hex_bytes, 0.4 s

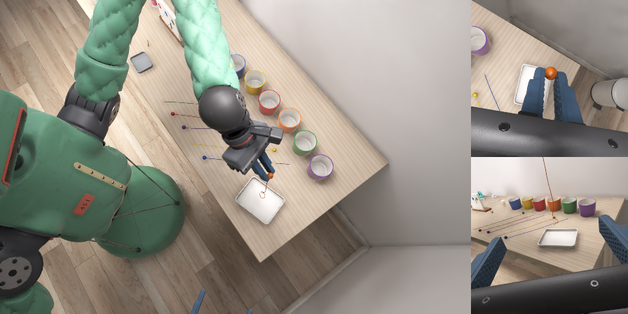R -33 756 -127, 35 7 93, 94 -4 -35, 110. L 66 643 170, 46 80 -39, -60 -5 -80, 12. Camera 1781, -1 95 31, 100 1 0

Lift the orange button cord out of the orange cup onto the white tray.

8008018038018008000006877EA9F37D880A858FFF
